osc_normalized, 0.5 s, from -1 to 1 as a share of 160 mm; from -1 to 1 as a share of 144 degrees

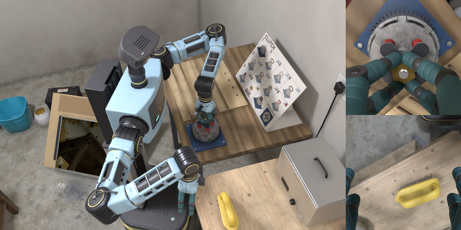R 340 -361 251, 0 0 -100, 0 100 0, 112, tips 19 -66 131, 19 66 131, -19 66 131, -19 -66 131. L 304 87 132, 0 -1 -100, -95 32 0, 0, tips 19 5 131, 19 -8 131, -19 -6 130, -19 8 131. Base. Camera 511 -887 1335, -23 61 -76, 96 26 -8

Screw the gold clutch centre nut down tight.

[0.000, 0.000, 0.000, 0.000, 0.000, 0.000, -1.00, 0.000, 0.000, 0.000, 0.000, 0.000, 0.000, 0.000, 0.000, 0.000, 0.000, 0.000, 0.000, 0.002, -0.001, 0.000, 0.000, 0.001, -0.298, 0.98, -0.003, 0.074, 0.009, 0.000, -0.073, 0.013, 0.000, -0.078, 0.013, 0.000, 0.065, 0.012, 0.000, 0.000, 0.000]
